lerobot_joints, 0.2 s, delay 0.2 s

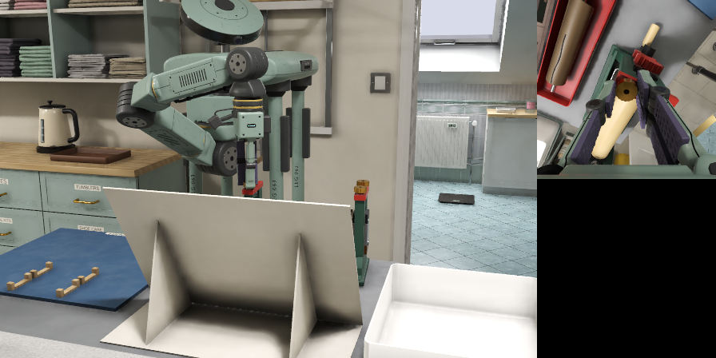R joints 20 118 -74 91 -61 104 137, 631 258 1073, 0 0 -100, -85 -52 0, 25. Torso joints 617. Base. Camera 1814 731 1358, -92 -33 -22, -34 94 -1
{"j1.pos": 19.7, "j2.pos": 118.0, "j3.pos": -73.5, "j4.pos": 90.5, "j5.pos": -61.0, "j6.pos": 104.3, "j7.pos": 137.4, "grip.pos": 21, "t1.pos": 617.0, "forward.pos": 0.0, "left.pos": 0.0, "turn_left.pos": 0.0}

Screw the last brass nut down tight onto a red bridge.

{"j1.pos": 19.7, "j2.pos": 118.2, "j3.pos": -73.5, "j4.pos": 90.3, "j5.pos": -60.9, "j6.pos": 104.4, "j7.pos": 137.7, "grip.pos": 31, "t1.pos": 617.0, "forward.pos": 0.0, "left.pos": -0.1, "turn_left.pos": 0.0}
